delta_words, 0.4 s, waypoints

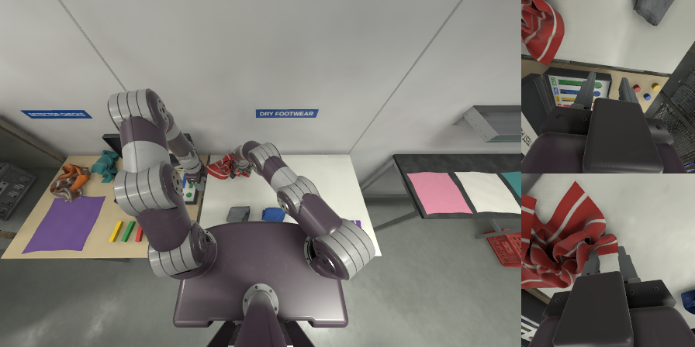R -84 875 511, 5 99 13, 92 1 -38, 36. L -278 734 367, 0 100 -10, 0 -10 -100, 45. Base. Head 0 60. Camera 1775, 0 87 50, 100 0 0

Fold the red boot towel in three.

R right 7 down 26 near 2 tipleft 1 L right 0 open 1 B500500500
